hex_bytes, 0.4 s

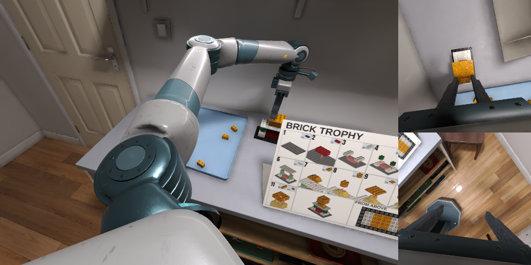R 464 345 -197, 0 100 0, 38 0 -93, 128. L 335 458 654, 0 100 0, -41 0 -91, 39. Base. Head 68 41. Camera 591, 0 66 75, 100 0 0

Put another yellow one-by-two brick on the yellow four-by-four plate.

7FC7FF7FE80080080000080080878D800800800B13800800800800800
